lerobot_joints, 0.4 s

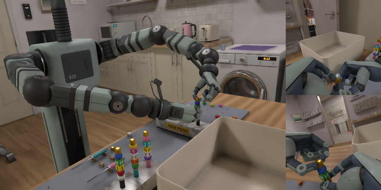R joints 85 17 78 69 2 4 -12, 664 100 108, 5 93 -37, 100 -5 0, 4, tips 15 25 104, 14 45 105, 5 38 53, -8 37 47. L joints 108 26 42 56 -10 -44 -13, 662 102 141, -26 -66 -71, -93 37 0, 3, tips 18 -26 92, 16 -46 91, 5 -37 53, -8 -36 47. Torso joints 642. Base. Camera 1002 -510 410, -66 68 -32, 74 67 -8
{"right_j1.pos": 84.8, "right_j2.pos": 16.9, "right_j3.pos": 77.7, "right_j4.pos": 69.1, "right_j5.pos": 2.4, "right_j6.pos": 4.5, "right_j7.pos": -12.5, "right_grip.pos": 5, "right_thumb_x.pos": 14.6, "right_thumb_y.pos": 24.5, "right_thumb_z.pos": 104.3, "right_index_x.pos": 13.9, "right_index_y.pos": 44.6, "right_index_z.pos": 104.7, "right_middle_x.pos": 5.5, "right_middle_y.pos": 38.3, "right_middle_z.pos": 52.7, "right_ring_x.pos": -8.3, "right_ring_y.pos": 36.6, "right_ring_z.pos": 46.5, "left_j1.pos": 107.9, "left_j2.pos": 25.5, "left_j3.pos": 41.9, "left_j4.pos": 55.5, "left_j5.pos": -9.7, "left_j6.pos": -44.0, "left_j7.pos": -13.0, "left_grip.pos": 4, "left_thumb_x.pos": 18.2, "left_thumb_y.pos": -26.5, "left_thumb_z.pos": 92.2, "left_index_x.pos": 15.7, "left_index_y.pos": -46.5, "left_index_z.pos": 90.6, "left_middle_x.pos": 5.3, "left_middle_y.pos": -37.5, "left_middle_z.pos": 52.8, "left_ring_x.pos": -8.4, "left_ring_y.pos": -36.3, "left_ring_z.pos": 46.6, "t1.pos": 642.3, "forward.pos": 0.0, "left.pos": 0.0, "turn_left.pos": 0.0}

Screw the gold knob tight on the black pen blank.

{"right_j1.pos": 84.8, "right_j2.pos": 16.4, "right_j3.pos": 77.7, "right_j4.pos": 68.6, "right_j5.pos": 2.4, "right_j6.pos": 4.1, "right_j7.pos": -12.5, "right_grip.pos": 0, "right_thumb_x.pos": 19.4, "right_thumb_y.pos": 64.4, "right_thumb_z.pos": 81.3, "right_index_x.pos": 21.8, "right_index_y.pos": 10.9, "right_index_z.pos": 79.8, "right_middle_x.pos": 5.4, "right_middle_y.pos": 38.2, "right_middle_z.pos": 51.9, "right_ring_x.pos": -8.3, "right_ring_y.pos": 37.0, "right_ring_z.pos": 46.0, "left_j1.pos": 103.3, "left_j2.pos": 22.4, "left_j3.pos": 44.5, "left_j4.pos": 44.8, "left_j5.pos": -12.3, "left_j6.pos": -55.1, "left_j7.pos": -14.0, "left_grip.pos": 0, "left_thumb_x.pos": 17.1, "left_thumb_y.pos": -35.4, "left_thumb_z.pos": 87.5, "left_index_x.pos": 16.6, "left_index_y.pos": -39.7, "left_index_z.pos": 87.1, "left_middle_x.pos": 5.3, "left_middle_y.pos": -37.5, "left_middle_z.pos": 52.8, "left_ring_x.pos": -8.4, "left_ring_y.pos": -35.9, "left_ring_z.pos": 47.0, "t1.pos": 642.4, "forward.pos": 0.0, "left.pos": 0.1, "turn_left.pos": 0.0}
